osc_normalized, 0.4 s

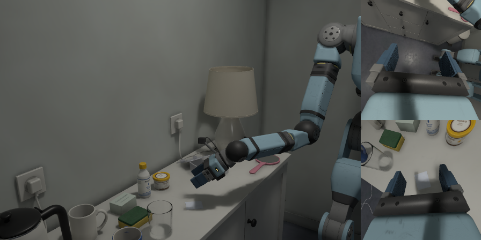R 719 -543 102, 49 -66 -57, -84 -54 -10, 77. L 595 -5 322, 2 -75 -66, -100 -8 5, 94. Camera 1607 72 647, -76 -58 -29, -60 80 -3

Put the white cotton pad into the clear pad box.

[0.069, 0.050, -0.093, -0.088, 0.108, 0.218, -0.63, 0.000, 0.000, 0.000, 0.000, 0.000, 0.000, -1.00]
